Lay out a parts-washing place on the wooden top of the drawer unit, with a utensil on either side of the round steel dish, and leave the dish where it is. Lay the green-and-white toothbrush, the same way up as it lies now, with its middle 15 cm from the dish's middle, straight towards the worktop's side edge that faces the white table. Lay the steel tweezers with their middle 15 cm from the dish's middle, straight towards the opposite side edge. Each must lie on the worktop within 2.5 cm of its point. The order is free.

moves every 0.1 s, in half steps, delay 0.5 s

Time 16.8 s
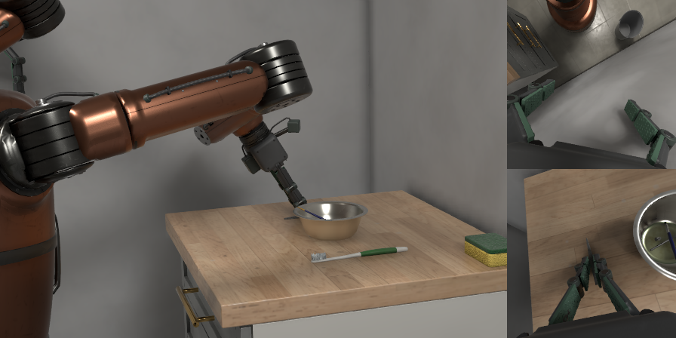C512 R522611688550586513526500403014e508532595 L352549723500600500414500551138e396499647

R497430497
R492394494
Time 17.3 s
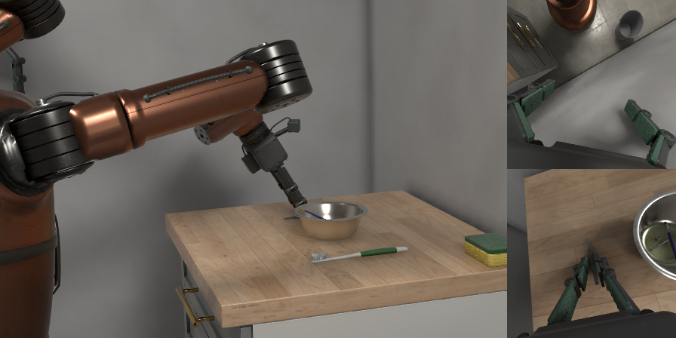C512 R522611688550586513526500403020e508531595 L352549723500600500414500551138e396499647

R454402465
R459432469
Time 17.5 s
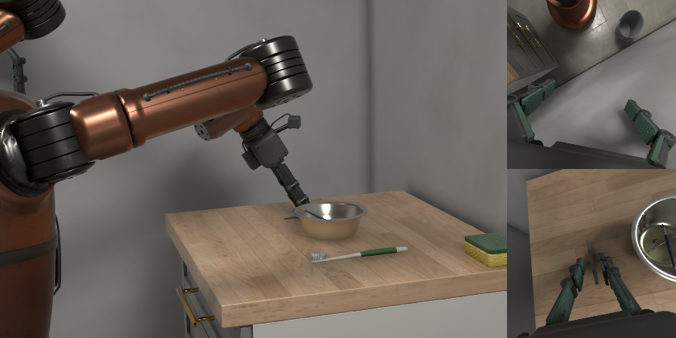C512 R522608688550586513526500403035e507529595 L352549723500600500414500551138e396499647

R474460480
R489484491
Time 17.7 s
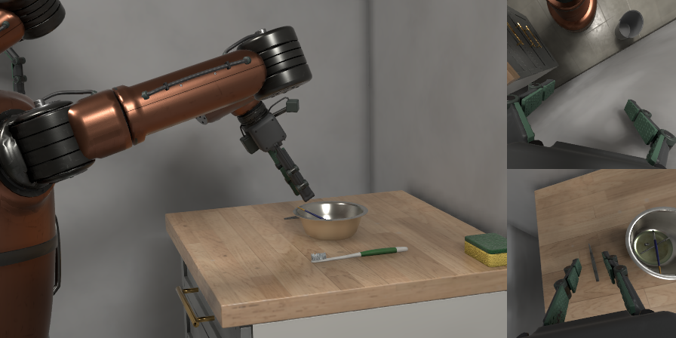C512 R521598688550586513526500403052e507525593 L352549723500600500414500551138e396499647

hold
hold
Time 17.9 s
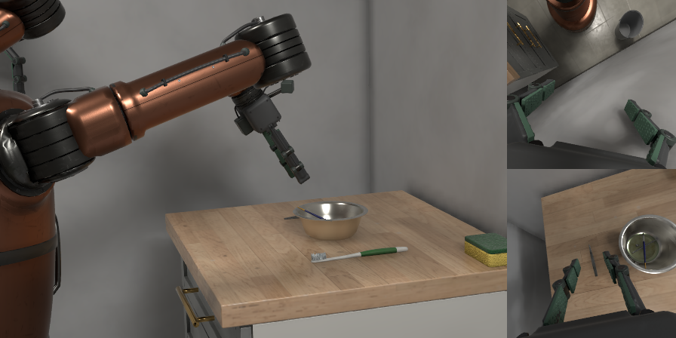C512 R518588686550586513526500403052e506519590 L352549723500600500414500551138e396499647

hold
hold
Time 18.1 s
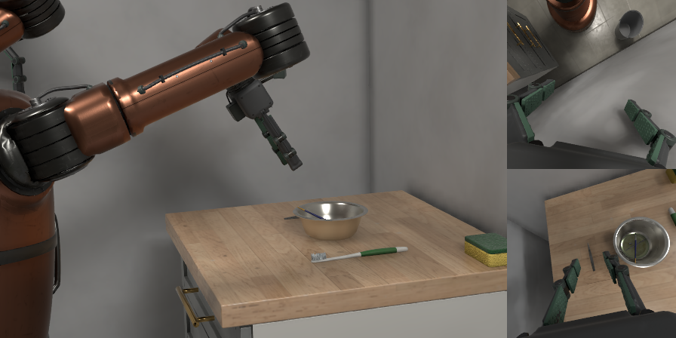C512 R514581683550586513526500403052e506516588 L352549723500600500414500551138e396499647

hold
hold
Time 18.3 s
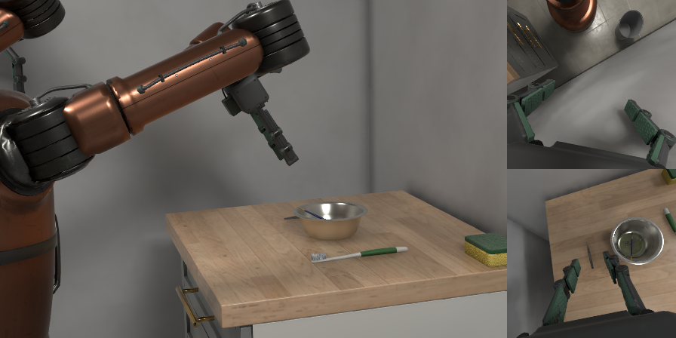C512 R513579682550586513526500403052e506515587 L352549723500600500414500551138e396499647

hold
hold
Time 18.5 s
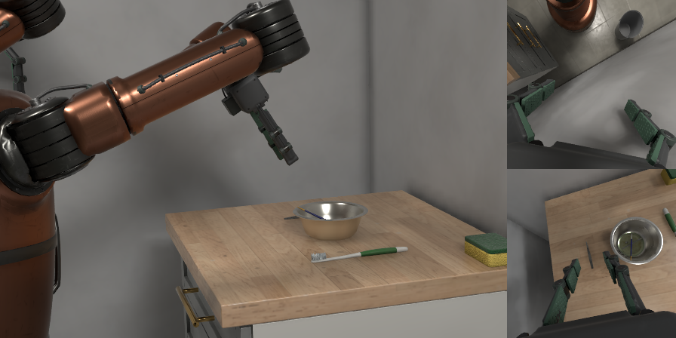C512 R513579682550586513526500403052e506515588 L352549723500600500414500551138e396499647

hold
hold
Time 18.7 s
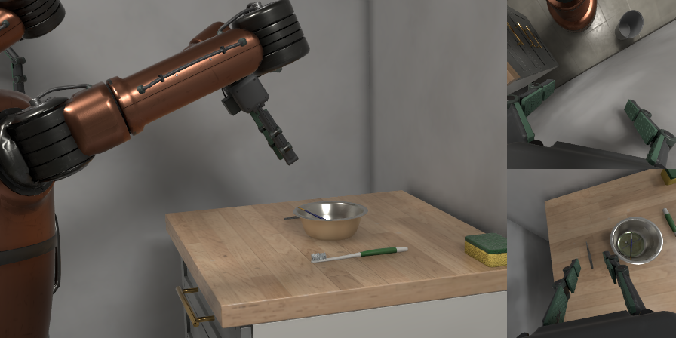C512 R513579682550586513526500403052e506515588 L352549723500600500414500551138e396499647

hold
hold
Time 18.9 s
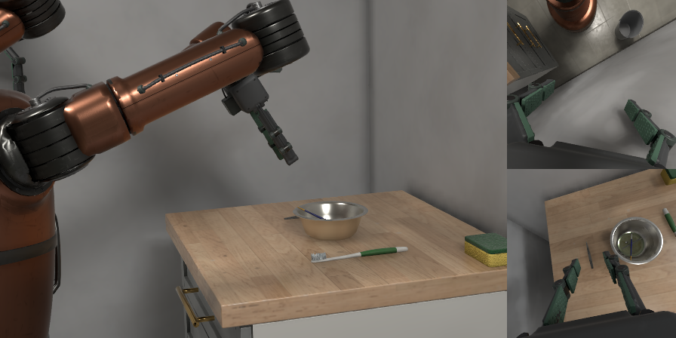C512 R513579682550586513526500403052e506515588 L352549723500600500414500551138e396499647

hold
hold
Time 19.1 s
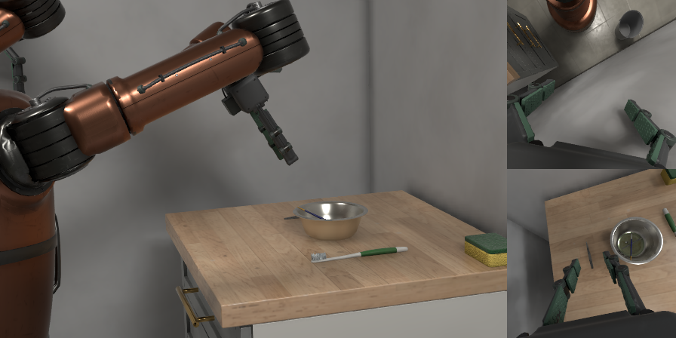C512 R513579682550586513526500403052e506515588 L352549723500600500414500551138e396499647

done
